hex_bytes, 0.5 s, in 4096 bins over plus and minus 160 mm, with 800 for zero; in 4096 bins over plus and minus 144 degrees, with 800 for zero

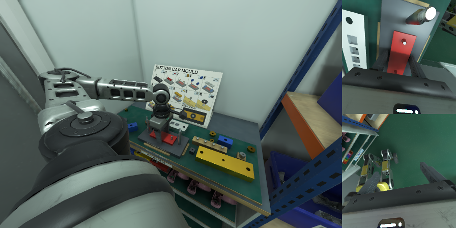R 294 196 -257, 0 100 0, 53 0 -85, 110. L -36 384 371, 0 100 0, -47 0 -88, 57. Base. Head 58 35. Camera 1249, 0 58 82, 100 0 0

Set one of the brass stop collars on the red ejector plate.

80080080080080080000089E7B840D8008008007A5800800800800800
